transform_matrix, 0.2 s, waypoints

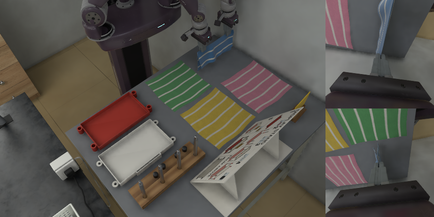R 271 227 152, -2 15 -99, -99 -11 0, 2. L 252 401 153, -2 13 -99, -99 -12 0, 2. Base. Camera 1123 -462 1122, -54 27 -80, 54 84 -8
right matrix: 0.107 -0.994 -0.016 0.271 -0.982 -0.108 0.152 0.227 -0.153 0.000 -0.988 0.152; gripper: 0.002
left matrix: 0.114 -0.993 -0.019 0.252 -0.984 -0.116 0.132 0.401 -0.134 0.003 -0.991 0.153; gripper: 0.002
base: 0.000 0.000 0.000

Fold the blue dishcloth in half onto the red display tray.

right matrix: 0.107 -0.994 -0.019 0.280 -0.984 -0.108 0.145 0.206 -0.146 0.003 -0.989 0.169; gripper: 0.000
left matrix: 0.115 -0.993 -0.020 0.261 -0.984 -0.116 0.134 0.380 -0.136 0.004 -0.991 0.171; gripper: 0.000
